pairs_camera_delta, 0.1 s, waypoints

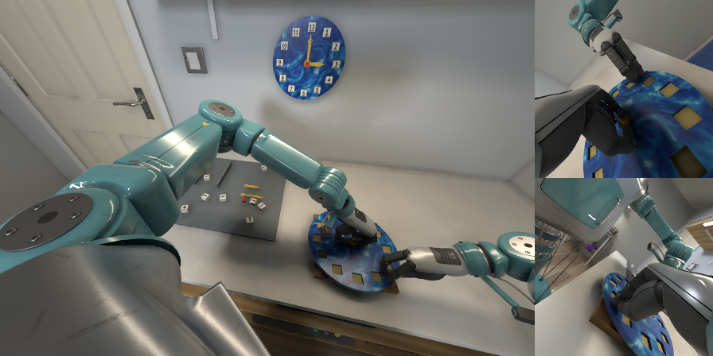R 294 232 429, -40 63 66, -89 -43 -13, 0, tips 12 45 120, 23 46 124, 3 51 125. L 236 185 505, 0 75 66, -99 -9 11, 10, tips 18 -29 107, 17 -65 108, 7 -44 74. Base. Head 47 41. Camera 502, 0 -76 -66

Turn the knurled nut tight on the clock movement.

R: position x=+0 y=+3 z=+2 rotation rx=-0.2 ry=+0.0 rz=-0.2 grip=+1 thumb thumb_x=+0 thumb_y=-3 thumb_z=+1 index index_x=+1 index_y=+4 index_z=+1 middle middle_x=+0 middle_y=-1 middle_z=+0 | L: position x=+0 y=+1 z=+1 rotation rx=+0.0 ry=+7.8 rz=+7.1 grip=-2 thumb thumb_x=+0 thumb_y=-3 thumb_z=-2 index index_x=+1 index_y=+6 index_z=-2 middle middle_x=+0 middle_y=+0 middle_z=-1 | base forward=+0 left=+0 turn_left=+0.0 | head pan=-0.4 tilt=+0.1
